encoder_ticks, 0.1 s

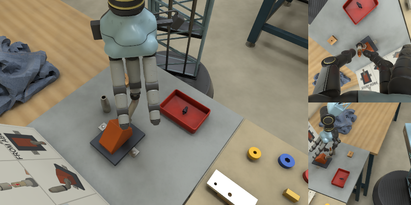R joints 1 32 8 108 -7 41 -17, 686 53 188, 0 -1 -100, 89 46 -1, 20, tips 0 -23 176, 30 121 160, 0 20 178, -30 121 160. Torso joints 564. Camera 1002 202 564, -57 -18 -80, -31 95 1
2060,2407,2136,3278,1972,2514,1858,20,0,-23,176,30,121,160,0,20,178,-30,121,160,564

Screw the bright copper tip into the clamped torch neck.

2117,2413,2210,3279,1910,2517,1614,20,0,-22,175,30,126,156,0,20,177,-30,125,156,564
